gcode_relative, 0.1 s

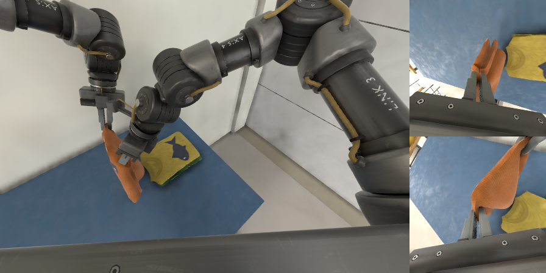R 348 212 1067, -15 62 -77, 96 -9 -26, 7. L 474 306 1066, -44 23 -87, 22 -91 -35, 7. Base. Head -3 53. Camera 125 -4 1446, 60 -3 -80, -5 -100 0

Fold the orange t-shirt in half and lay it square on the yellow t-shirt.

T1 G91 G1 X4.7 Y-6.5 Z-1.6 A-0.4 B-0.1 C-1.2 S6.5
T2 G91 G1 X4.6 Y-6.2 Z-1.6 A-0.5 B-0.4 C0.6 S6.4
